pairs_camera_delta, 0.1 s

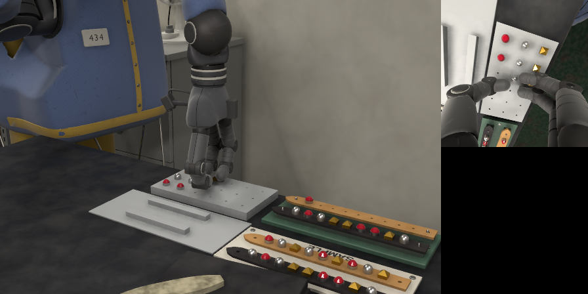R -19 62 968, 0 95 32, 35 -30 89, 13, tips 0 -19 159, 15 17 160, -15 17 160. Base. Camera 396, 0 -95 -32

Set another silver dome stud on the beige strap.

position x=+0 y=+2 z=+0 rotation rx=+0.0 ry=+0.0 rz=-0.1 grip=-1 thumb thumb_x=+0 thumb_y=+0 thumb_z=+0 index index_x=+0 index_y=+0 index_z=+0 middle middle_x=+0 middle_y=+0 middle_z=+0 | base forward=+0 left=+0 turn_left=+0.0
